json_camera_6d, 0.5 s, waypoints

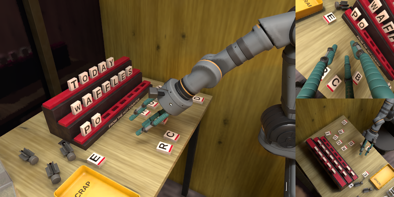R -28 88 739, -66 55 52, -68 -73 -8, 49. Base. Camera 571, 0 -83 -55
{"arm": {"position": [-0.028, 0.088, 0.739], "rotation": [-0.333, 0.404, -0.852, -0.676, -0.733, -0.084], "gripper": 0.049}, "base": [0.000, 0.000, 0.000]}

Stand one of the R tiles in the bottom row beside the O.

{"arm": {"position": [0.032, 0.127, 0.738], "rotation": [-0.383, 0.455, -0.804, -0.859, -0.496, 0.128], "gripper": 0.049}, "base": [0.000, 0.000, 0.000]}
